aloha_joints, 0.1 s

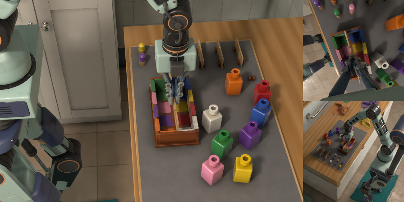R joints 5 29 2 119 -2 32 88, 453 -29 90, 1 -1 -100, 100 1 1, 3. Torso joints 417. Base. Camera 333 -857 1037, 5 65 -76, 100 -8 0
[0.089, 0.512, 0.030, 2.070, -0.041, 0.551, 1.535, 0.02, 0.417, 0.000, 0.000, 0.000]

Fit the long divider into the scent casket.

[0.087, 0.530, 0.028, 2.069, -0.041, 0.535, 1.536, 0.00, 0.417, 0.000, 0.000, 0.000]
